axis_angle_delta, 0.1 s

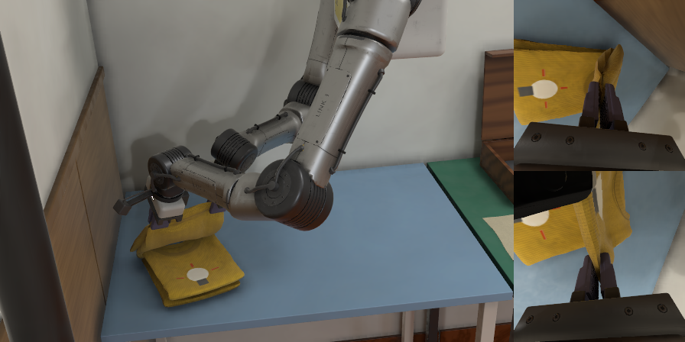R 374 55 160, 31 -33 -89, 36 -83 43, 8. L 497 109 160, 31 -33 -89, 36 -83 44, 7. Base. Camera 243 1371 907, 2 -89 -45, -100 1 -7

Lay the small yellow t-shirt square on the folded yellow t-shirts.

right position: -0.2 0.5 -0.5; rotation: -0.33 0.47 -0.82 0.2; gripper: 0.5
left position: -0.2 0.5 -0.5; rotation: -0.75 0.67 0.00 0.7; gripper: 0.4
base: 0.0 0.0 0.0
